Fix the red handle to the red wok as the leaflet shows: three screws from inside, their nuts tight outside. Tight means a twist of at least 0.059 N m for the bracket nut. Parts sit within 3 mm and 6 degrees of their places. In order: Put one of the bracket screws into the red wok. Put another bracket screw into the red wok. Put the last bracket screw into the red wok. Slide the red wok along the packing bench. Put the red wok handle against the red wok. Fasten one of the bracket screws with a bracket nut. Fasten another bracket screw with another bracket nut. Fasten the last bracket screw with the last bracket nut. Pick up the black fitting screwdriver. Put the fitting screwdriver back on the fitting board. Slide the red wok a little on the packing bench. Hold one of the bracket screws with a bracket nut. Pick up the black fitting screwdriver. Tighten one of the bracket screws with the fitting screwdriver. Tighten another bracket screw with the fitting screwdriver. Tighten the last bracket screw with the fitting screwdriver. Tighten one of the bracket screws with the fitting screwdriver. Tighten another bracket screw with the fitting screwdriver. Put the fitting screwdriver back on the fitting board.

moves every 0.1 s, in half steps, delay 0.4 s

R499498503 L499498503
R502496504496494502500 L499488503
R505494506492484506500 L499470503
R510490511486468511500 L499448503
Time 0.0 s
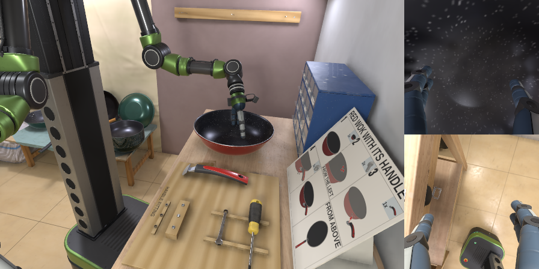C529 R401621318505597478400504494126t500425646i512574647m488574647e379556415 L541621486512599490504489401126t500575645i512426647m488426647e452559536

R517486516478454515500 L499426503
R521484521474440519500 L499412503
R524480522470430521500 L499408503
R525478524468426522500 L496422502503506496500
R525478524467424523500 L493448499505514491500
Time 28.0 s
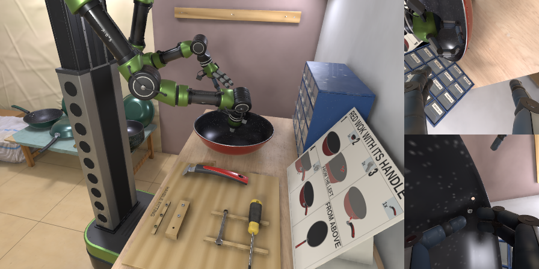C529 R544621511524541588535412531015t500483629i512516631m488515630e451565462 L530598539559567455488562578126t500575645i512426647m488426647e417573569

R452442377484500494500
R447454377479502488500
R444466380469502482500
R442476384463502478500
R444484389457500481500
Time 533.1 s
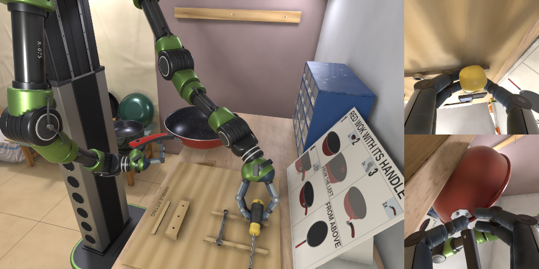C529 R464627465577460549437446556008t500487629i512512630m488512631e393572396 L537627374495578438593482469024t500521644i512482645m488479645e477554479

Lt500502500i500498500m500498500
Lt500502500i500497500m500497500
Lt500503499i500495500m500496500
Lt500507500i500489501m500492500
Lt500508500i500486502m500494500
Lt500505501i500485503m500495501
Li500485503
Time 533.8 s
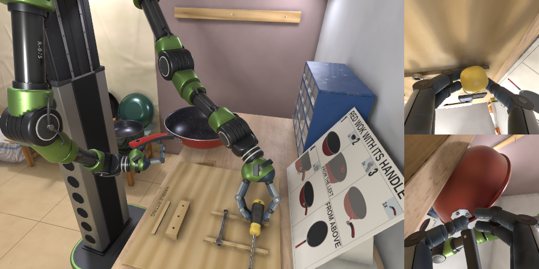C529 R464627464577460549437446556008t500487629i512512630m488512631e393572396 L537627374495579438593482469029t500525645i512481644m488477646e477554479

Lt500502501i500483503m500497501
L497492512502500499500i500483503
L495478527i500483503m500498500
L495460540t500501500i500486502
L498440546i500499500
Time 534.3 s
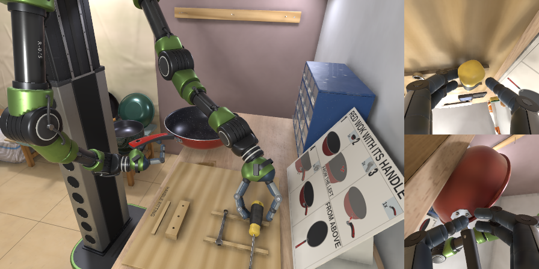C529 R464627465577460549437446556008t500487629i512512630m488512631e393572396 L537627373495578438593482469043t500532645i512474645m488469646e477554479

L499428549i500508499
L501424548i500510499
L501426548i500508499
L501430544
L500450531
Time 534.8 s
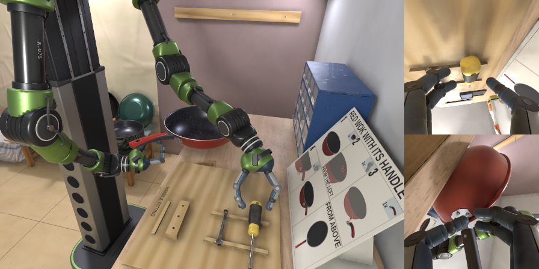C529 R464627464577460549437446556008t500487629i512512630m488512631e393572396 L537620379496579439593482469055t500534646i512457648m488467647e473560485

L500470518
hold
hold
hold
L494496505495494509500t500497500i500502500m500503500
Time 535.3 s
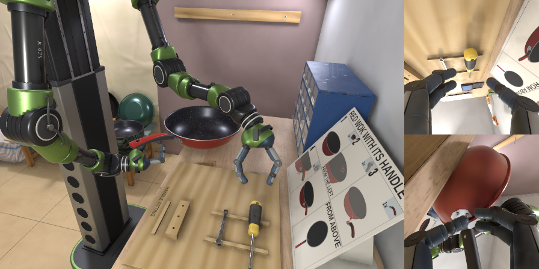C529 R464627464577460549437446556008t500487629i512512630m488512631e393572396 L538607387496579439593481469050t500534646i512466647m488467647e470566494

L486496507492486520500t500495500i500505500m500505500
L478496510487476533500
L472496511483468544500t500496499i500503500
L469494513480462554500t500489497i500508498m500508498
L468492511479456561500t500499500i500501500m500501500
L470490508478452564500t500502500
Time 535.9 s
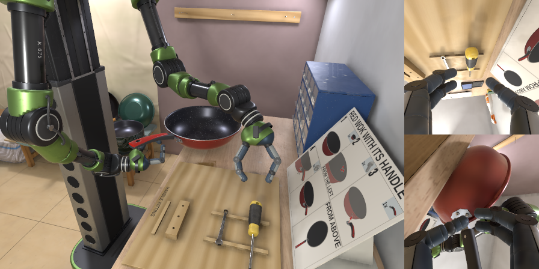C529 R464627464577460549437446556008t500487629i512512630m488512631e393572396 L537606388494578438594484471048t500533646i512467647m488468647e469566495

L472490507479448563500t500505501m500497501
L478490504481446562500
L482488504481444562500
L487490504482442560500
L490492503484440559500
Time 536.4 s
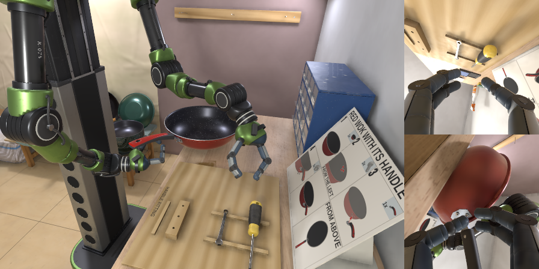C529 R464627464577460549437446556008t500487629i512512630m488512631e393572396 L531605389486564425598519498036t500526645i512473646m488474646e467568499

L495492503485438556500
L497494504487436555500
L501494506488434553500
L503496507489432550500
L506498508489430547500
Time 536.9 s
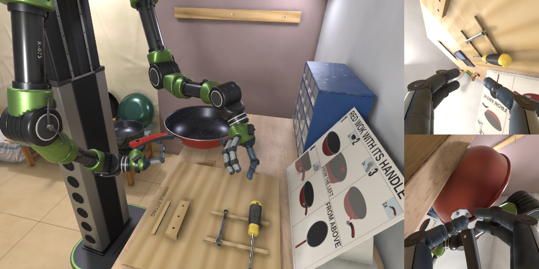C529 R464627464577460549437446556008t500487629i512512630m488512631e393572396 L528603389493550414579556526039t500529645i512472646m488473647e464570501

L507498510489428547500
L509498514490428545500
L508498516491426542500
L510500520492424539500
L509498522493424537500
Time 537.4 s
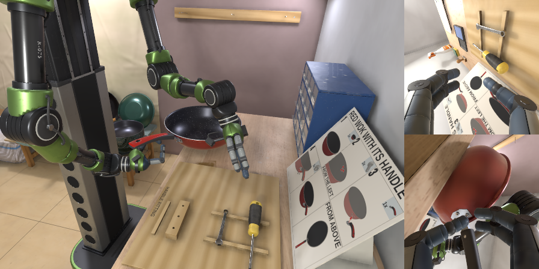C529 R464627464577460549437446556008t500487629i512512630m488512631e393572396 L529602390519543412530583547039t500529645i512472646m488472647e462570501

L506498526492422535500
L506496530493422532500
L503496534492420530500
L500496538493420528500
L498496541493418528500
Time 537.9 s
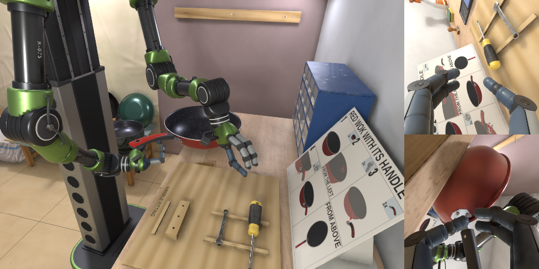C529 R464627464577460549437446556008t500487629i512512630m488512631e393572396 L531602393546547425484588545039t500529645i512472646m488472647e461570498

L495496545492418526500
L493494546493418523500
L492496548493418523500
L489496552494416520500
L488496553493416519500
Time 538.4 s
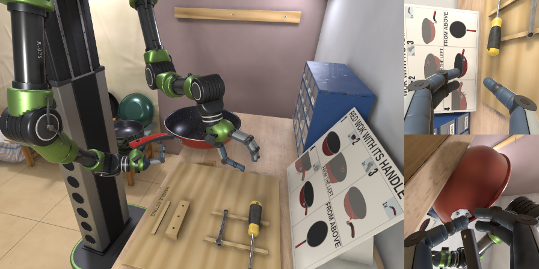C529 R464627464577460549437446556008t500487629i512512630m488512631e393572396 L533602400570558458443581517039t500529645i512472646m488472647e461568495

L486496553493416519500
L485498556493416519500
L484500559494416516500
L484502559494416516500
L484504559496416515500
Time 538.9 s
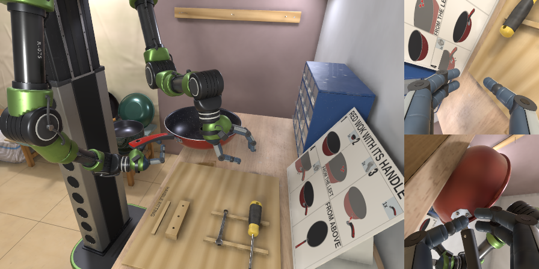C529 R464627464577460549437446556008t500487629i512512630m488512631e393572396 L531602411573568498433570476039t500529645i512472646m488472647e462566491

L485506561496416515500
L487508560498416514500
L487510560498414514500
L489512561500414513500
L490516562500414513500
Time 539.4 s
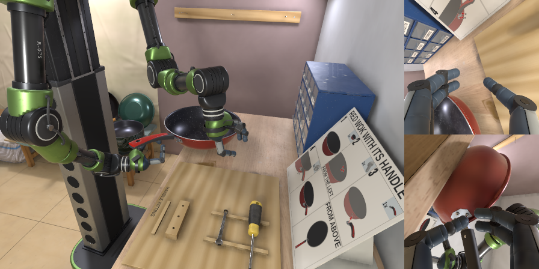C529 R464627464577460549437446556008t500487629i512512630m488512631e393572396 L528602421557576530448562442039t500529645i512472646m488472647e464565489

L493518563502416513500
L494520565502416513500
L497520563503420512500
L497520559503426512500
L499516549504438509500
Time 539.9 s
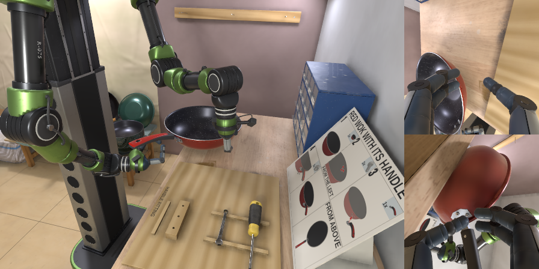C529 R464627464577460549437446556008t500487629i512512630m488512631e393572396 L525605435519581555489558419039t500529645i512472646m488472647e469564489

L499512538503452507500
L499508525503470505500
hold
L498500505
hold
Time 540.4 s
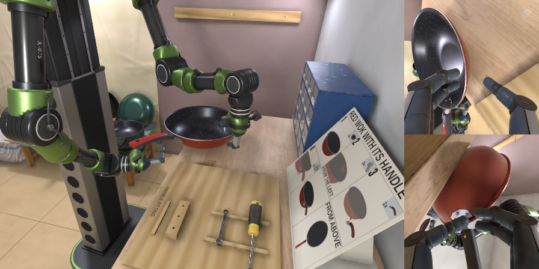C529 R464627464577460549437446556008t500487629i512512630m488512631e393572396 L524609447481580557528560425039t500529645i512472646m488472647e473564493

hold
L495508509t500497500i500504500m500504500
L492518515t500496500i500505500m500505500
L489528523m500505500
L487530524t500496500i500505500m500504500
L486532527t500498500i500502500
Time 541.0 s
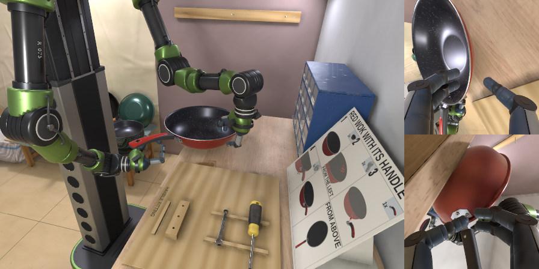C529 R464627464577460549437446556008t500487629i512512630m488512631e393572396 L523610450471579555536562430039t500529645i512472646m488472647e474564495

L487530524t500491497i500507498m500508498
L491522518t500498500i500502500m500502500
Lt500492498i500507498m500507498
Lt500503502i500498501m500497501
hold
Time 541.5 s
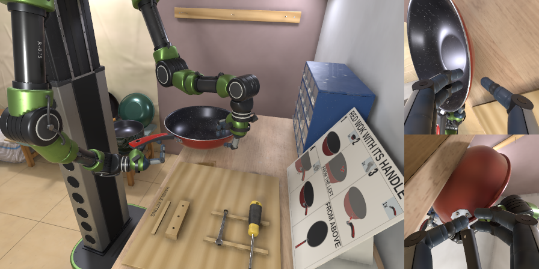C529 R464627465577460549437446556008t500487629i512512630m488512631e393572396 L521615453471579555536562430028t500524645i512478646m488478647e472566498

Lt500499502i500502501m500502501
hold
Lt500495500
Lt500494500i500505500m500505500
Lt500495500i500504500m500505500
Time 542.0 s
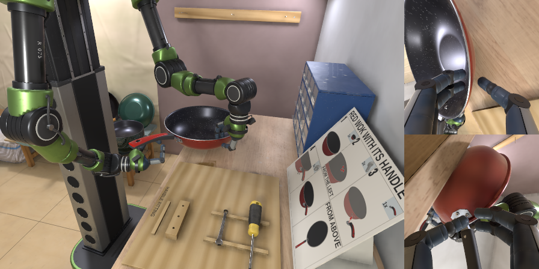C529 R464627465577460549437446556008t500487629i512512630m488512631e393572396 L520618455471579555536562430020t500519644i512482646m488482646e470567499

Lt500495500i500504500m500505500
Lt500495500i500505500m500505500
Lt500495500m500505500
Lt500495500i500505500m500505500
Lt500495500i500505500m500505500
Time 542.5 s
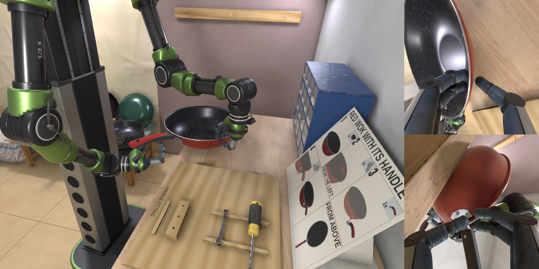C529 R464627465577460549437446556008t500487629i512512630m488512631e393572396 L520618455471579555536562430010t500514646i512486646m488487647e470567499

Lt500495497i500503498m500504498
Lt500487493i500510495m500510495
Lt500480488i500516492m500516491
Lt500480488i500517492m500517491
Lt500480488i500517492m500518491
hold
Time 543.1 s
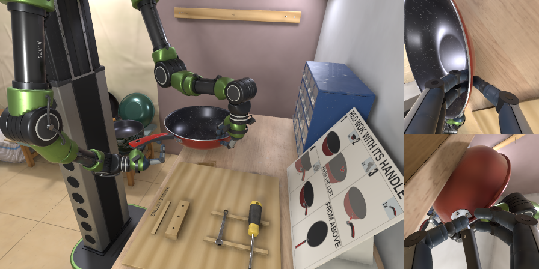C529 R464627465577460549437446556008t500487629i512512630m488512631e393572396 L520618455471579555536562430000t500507646i512491647m488492647e470567499

hold
hold
hold
L501494502
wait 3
L498498501
hold
hold
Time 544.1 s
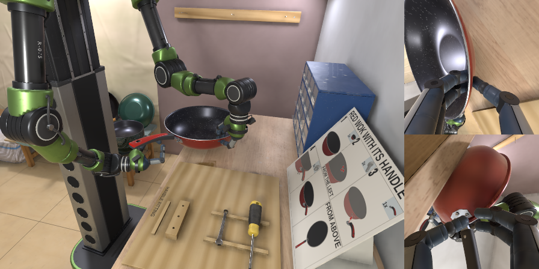C529 R464627465577460549437446556008t500487629i512512630m488512631e393572396 L521618456471579555536562430000t500506644i512492646m488493646e470568500

L496496497500502500500
L496496495500504500500
L492496493500508500500
L490496489500510500500
L486496485500512500500
L482496482500514500500
L480496481500516500500t500481490i500518491m500518491
L480496481500518500500
L481498483500518500500
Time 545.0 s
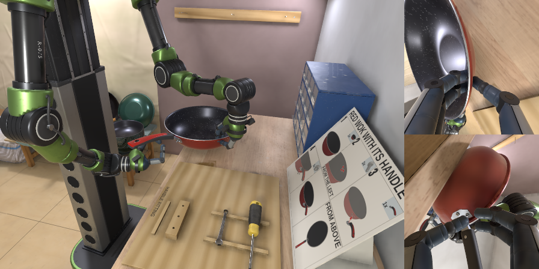C529 R464627465577460549437446556008t500487629i512512630m488512631e393572396 L520618454473579555533562429000t500506644i512492646m488493646e470567499

L481498483500518500500
L481498483500516500500
L481498483500516500500
L481498485500516500500
L482498486500516500500
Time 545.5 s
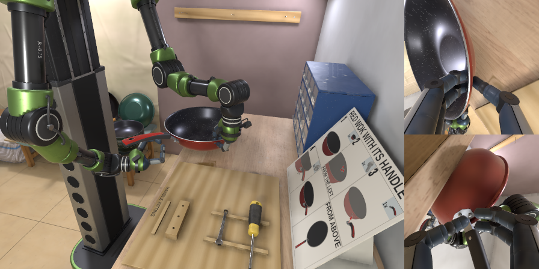C529 R464627465577460549437446556008t500487629i512512630m488512631e393572396 L516618451480579558525562425000t500506644i512492646m488493646e468568498

L483498488500514500500
L487498491500510500500
L491498495
hold
hold
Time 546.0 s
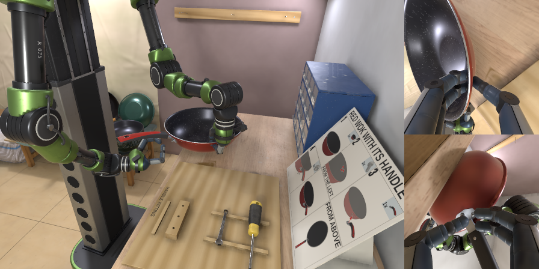C529 R464627464577460549437446556008t500487629i512512630m488512631e393572396 L513618447487579560517562423000t500506644i512492646m488494646e466568496

hold
Lt500490495i500509496m500509496
Lt500501500i500501500m500501500
Lt500502500i500499500m500499500
Lt500502500i500497500m500497500
Lt500503499i500496499m500496499
Lt500508500i500492500m500491500
Lt500511500i500492500m500490500
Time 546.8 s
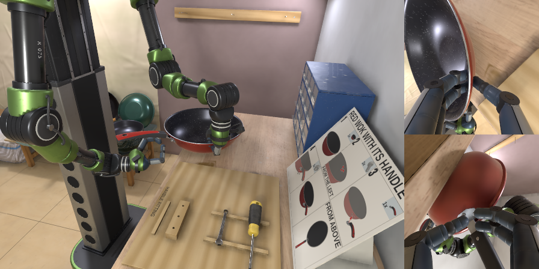C529 R464627464577460549437446556008t500487629i512512630m488512631e393572396 L511618446489579561513562422000t500507645i512491646m488493646e465568496

Lt500508501
hold
hold
L500490496t500509500i500491500m500491500
L501476484t500513500i500488500m500488500
